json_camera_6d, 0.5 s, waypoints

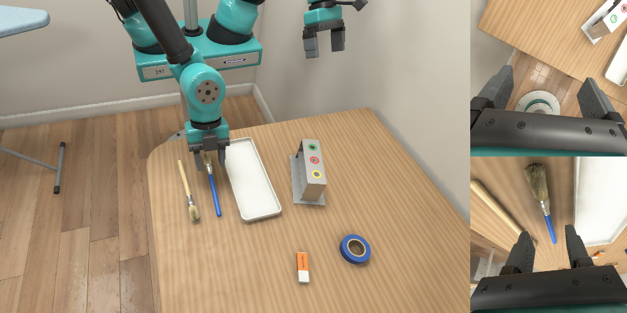R -62 12 682, 3 84 54, 97 -15 18, 46. L 250 -295 765, 19 91 36, -83 35 -44, 94. Camera 1390, 5 -62 -78
{"right": {"position": [-0.062, 0.012, 0.682], "rotation": [-0.237, -0.516, 0.823, 0.971, -0.154, 0.183], "gripper": 0.046}, "left": {"position": [0.250, -0.295, 0.765], "rotation": [0.531, 0.213, -0.820, -0.826, 0.347, -0.445], "gripper": 0.094}}

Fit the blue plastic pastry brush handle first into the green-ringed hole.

{"right": {"position": [-0.064, 0.032, 0.698], "rotation": [-0.241, -0.515, 0.823, 0.970, -0.157, 0.186], "gripper": 0.028}, "left": {"position": [0.250, -0.295, 0.765], "rotation": [0.530, 0.213, -0.820, -0.826, 0.346, -0.444], "gripper": 0.094}}
